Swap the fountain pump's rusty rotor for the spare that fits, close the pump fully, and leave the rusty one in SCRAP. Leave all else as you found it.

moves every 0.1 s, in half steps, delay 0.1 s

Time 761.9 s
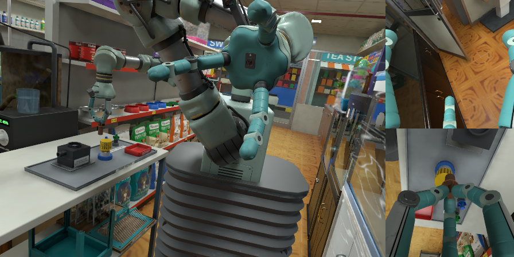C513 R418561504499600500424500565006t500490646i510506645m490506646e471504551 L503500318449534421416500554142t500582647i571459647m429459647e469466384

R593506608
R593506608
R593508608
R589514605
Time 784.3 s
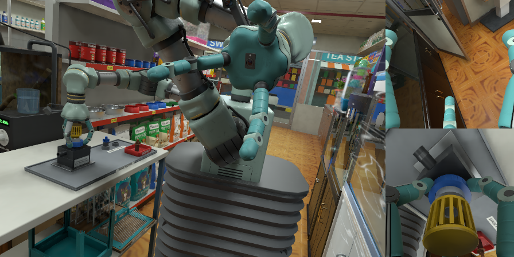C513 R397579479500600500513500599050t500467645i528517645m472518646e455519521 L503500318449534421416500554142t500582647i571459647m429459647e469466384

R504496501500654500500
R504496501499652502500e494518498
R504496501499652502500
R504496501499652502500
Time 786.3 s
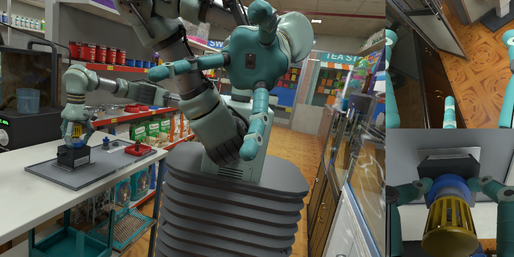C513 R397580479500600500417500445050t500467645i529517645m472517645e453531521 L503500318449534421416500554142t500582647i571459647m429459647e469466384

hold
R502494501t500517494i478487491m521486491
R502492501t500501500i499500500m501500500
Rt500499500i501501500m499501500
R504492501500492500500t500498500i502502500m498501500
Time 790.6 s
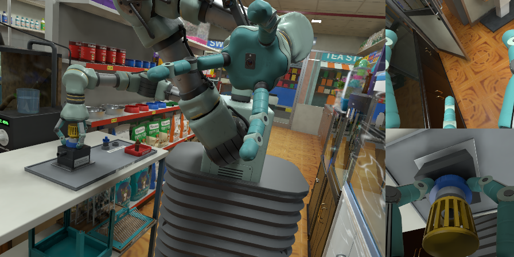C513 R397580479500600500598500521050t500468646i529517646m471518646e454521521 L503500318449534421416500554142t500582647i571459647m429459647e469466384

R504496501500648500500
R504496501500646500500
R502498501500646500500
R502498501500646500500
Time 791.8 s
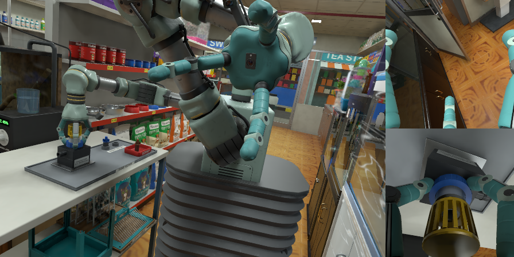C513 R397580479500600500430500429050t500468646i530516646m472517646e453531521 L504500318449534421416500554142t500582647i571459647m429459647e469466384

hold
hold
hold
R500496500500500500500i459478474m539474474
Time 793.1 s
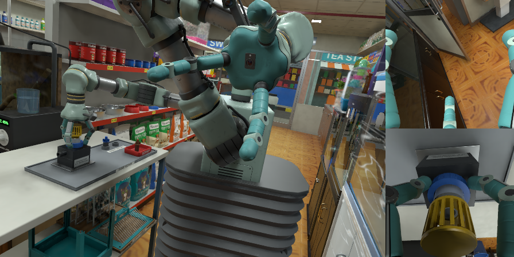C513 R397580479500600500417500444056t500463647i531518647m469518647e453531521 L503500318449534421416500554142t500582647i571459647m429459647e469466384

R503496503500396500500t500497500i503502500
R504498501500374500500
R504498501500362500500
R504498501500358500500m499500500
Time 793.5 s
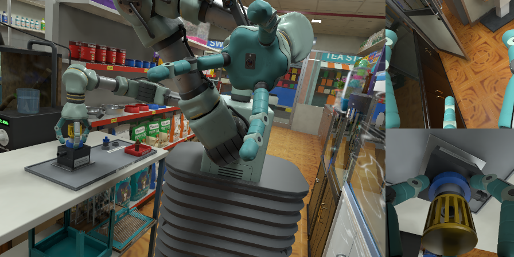C513 R397579479500600500461500408063t500460646i534520646m466520647e453529521 L503500318449534421416500554142t500582647i571459647m429459647e469466384

R504498501500356500500
R504496501499356502500e501490498
R503496503499356502500
R503498503500356500500
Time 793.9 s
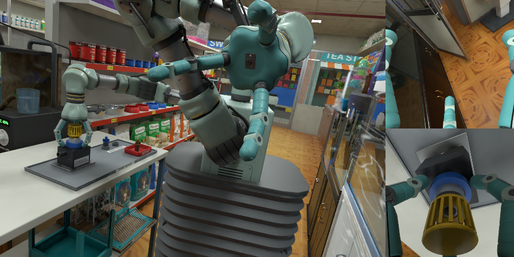C513 R397579479500600500541500409064t500460646i535520646m465520647e453525521 L503500318449534421416500554142t500582647i571459647m429459647e469466384

R503498503500354500500
R502496501500354500500
R504496501500354500500
R504498501500356500500
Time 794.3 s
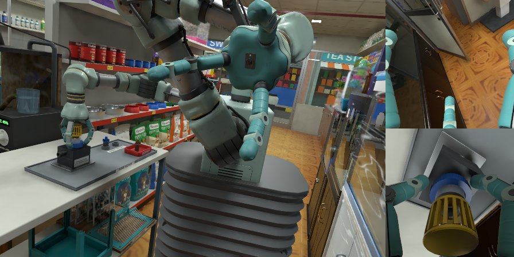C513 R397579479500600500598500479064t500460646i535520646m465520647e454522521 L503500318449534421416500554142t500582647i571459647m429459647e469466384

R504498501500356500500
R502498501500356500500
R502498501500356500500
R501496502500358500500
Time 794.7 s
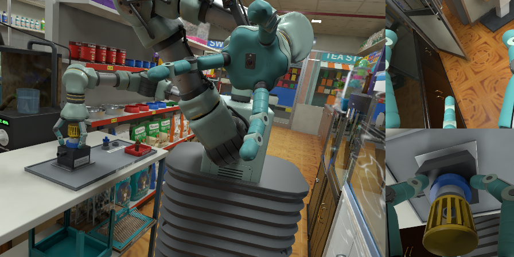C513 R397579479500600500587500548064t500460646i535520646m465520647e454521520 L503500318449534421416500554142t500582647i571459647m429459647e469466384

R504496501500374500500
R503496503499396502500
R504498501498432499500
hold
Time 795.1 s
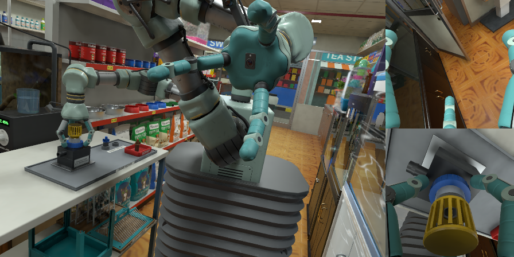C513 R397579479500600500532500595064t500460646i535520646m465520647e455518520 L503500318449534421416500554142t500582647i571459647m429459647e469466384

hold
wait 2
R504500501t500504500i497498500m504498500
R504502501t500508500i494497500m506496500
R504502501499502502500t500509498i489494497m511493497
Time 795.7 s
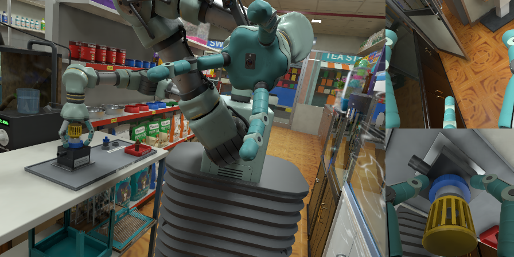C513 R397580479501600500527500596060t500462646i533519646m467519647e454519520 L503500318449534421416500554142t500582647i571459647m429459647e469466384

R503500503499510502500t500519494i475486490m525485490
R503500503499536502500t500529487i464479479m538478478e497514503
R504498501500570500500t500531485i462478476m540477475
R504498501500606500500i463480477
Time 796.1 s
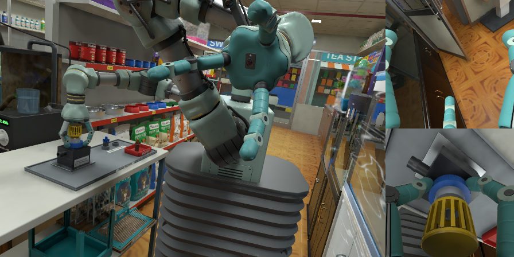C513 R397580479500600500537500593050t500467646i529515645m471518646e454520521 L503500318449534421416500554142t500582647i571459647m429459647e469466384

R502498501500630500500i462480477m538476476
R502498501500642500500
R504498501500648500500m537475476
R504498501500648500500
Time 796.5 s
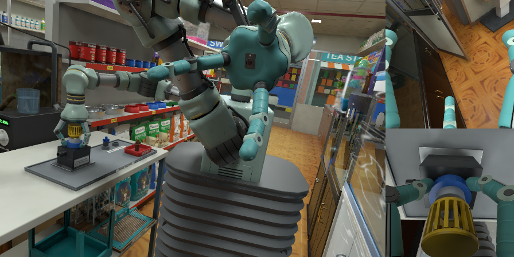C513 R397580479500600500589500546050t500468645i529516645m471518646e454521521 L503500318449534421416500554142t500582647i571459647m429459647e469466384

R502498501500650500500
R502498501500648500500e497522497
R502498501500650500500
R502500501500648500500
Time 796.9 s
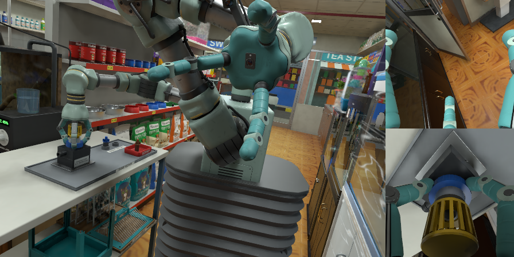C513 R397580479500600500593500463050t500468645i529516645m471518646e454524521 L504500318449534421416500554142t500582647i571459647m429459647e469466384

R502500499500650500500
R502500499500650500500i461481477m537474476
R501502498500650500500
R500502500500648500500
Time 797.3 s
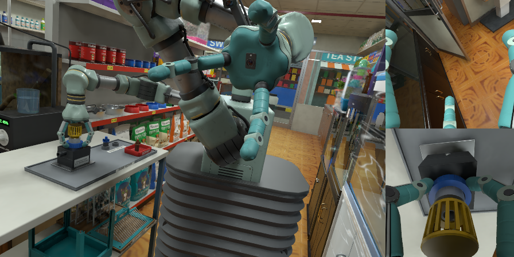C513 R397580479500600500543500410050t500468645i529516645m471518646e454526522 L504500318449534421416500554142t500582647i571459647m429459647e469466384

R500502500500646500500
R500502500502630501500
R500502500500610500500
R500500500500588500500e495520490
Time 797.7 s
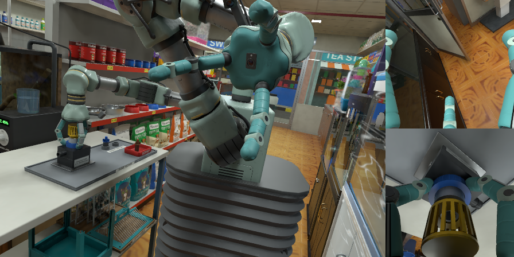C513 R398581479500600500455500411050t500467645i529516645m471517646e453529521 L504500318449534421416500554142t500582647i571459647m429459647e469466384

R499500502500572500500
R499500502500556500500
R499500502500544500500
R501500502500528500500
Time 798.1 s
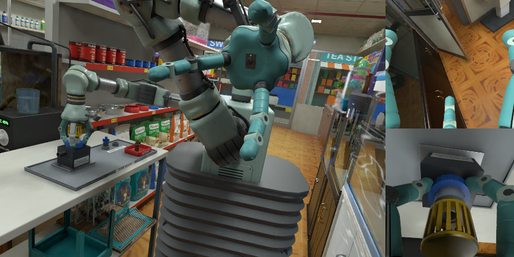C513 R397581479500600500426500433050t500467645i529515645m471517646e453531521 L504500318449534421416500554142t500582647i571459647m429459647e469466384

R501500502500516500500i460484477m535474476
hold
Rm534472476
hold
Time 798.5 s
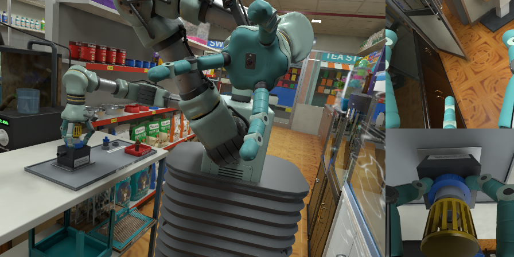C513 R397581479500600500418500443050t500467645i530514645m472518645e453532521 L503500318449534421416500554142t500582647i571459647m429459647e469466384

Ri459486476
Rt500516494i478491491m519485491
Rt500501500i500499500m501500500
R501498502t500499500i501500500m499501500
R502496501t500498500i501502500m498501500
R502484501500498500500t500497500i501502500m497501500
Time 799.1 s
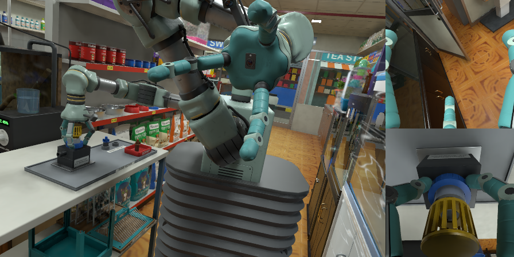C513 R397580479500600500418500443054t500465646i532514646m472519646e453532521 L503500318449534421416500554142t500582647i571459647m429459647e469466384

R502464501500492500500t500492500i506506500m492504500
R504434501500486500500t500487501i509508501m489505501
R504406501500478500500t500491501
R510386503501474502500t500496501
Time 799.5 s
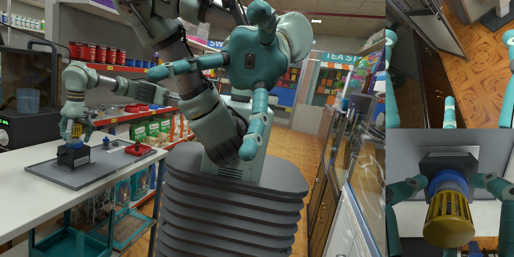C513 R397574479500600500421500439074t500453646i539521646m462523646e453526520 L503500318449534421416500554142t500582647i571459647m429459647e469466384

R516376503500470508500i501502500m497500500
R531390507500470515500
R549418511499472523500i500501500
R564446515501474532500
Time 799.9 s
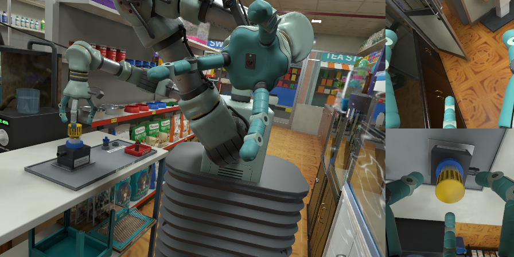C513 R399557479496600500430497428079t500452647i541523647m459524647e455515521 L503500318449534421416500554142t500582647i571459647m429459647e469466384

R578460518499474539500
R588466519499472546500
R595468518498472548500
R593468516498472548500
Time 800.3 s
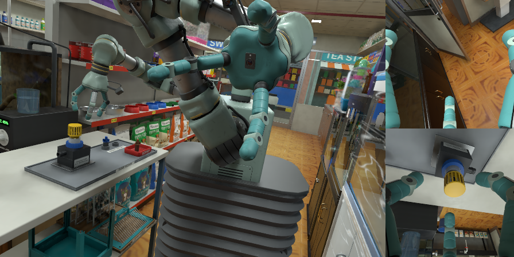C513 R411549482473596497446482417079t500452647i541524647m458524647e462515543 L503500318449534421416500554142t500582647i571459647m429459647e469466384

R579472514499476539500e532520573
R563480513500480529500
R539488508499488516500
R520494504500494508500
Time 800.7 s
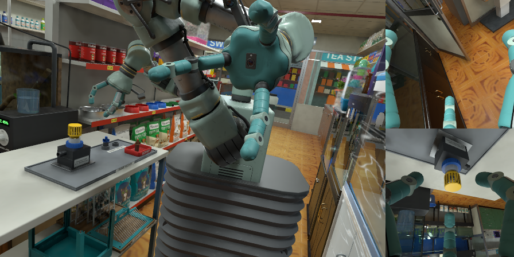C513 R422545484454588492462472412079t500452647i541524647m458524647e466517552 L504500318449534421416500554142t500582647i571459647m429459647e469466384

hold
hold
hold
hold
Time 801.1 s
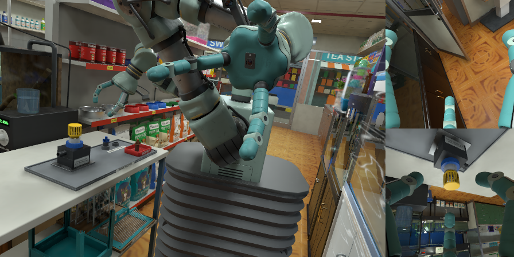C513 R424544484451586491465470411079t500452647i541524647m458524647e467517553 L503500318449534421416500554142t500582647i571459647m429459647e469467384

hold
hold
hold
hold
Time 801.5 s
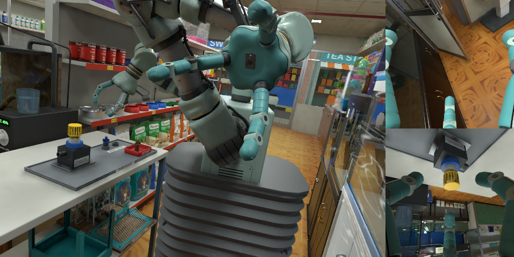C513 R424544484451587491465471411079t500452647i541524647m458524647e467517553 L503500318449534421416500554142t500582647i571459647m429459647e469466384

hold
hold
hold
hold
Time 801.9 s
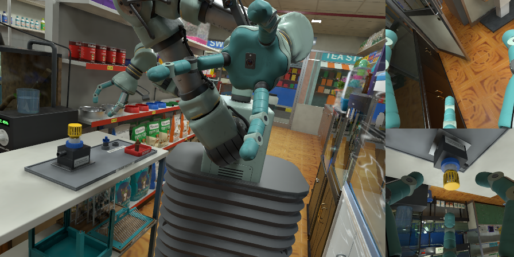C513 R424544484451587491465471411079t500452647i541524647m458524647e467517553 L503500318449534421416500554142t500582647i571459647m429459647e469466384

done
